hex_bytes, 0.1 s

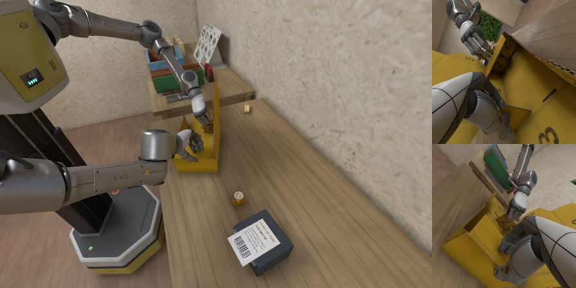R -108 514 520, 38 91 13, 5 -16 99, 28, tips 15 28 134, 24 70 134, 7 74 135, -11 74 132. L -65 562 755, 47 87 -12, -1 14 99, 0, tips 18 -38 121, 21 -52 121, 7 -49 68, -11 -46 60. Base. Camera 614, -4 67 74, 100 6 0

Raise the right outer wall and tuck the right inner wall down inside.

80580180F800800800B0080080080080480D804800800800800800800800800800800800800FFF800800800800800800800800800800800800800800800
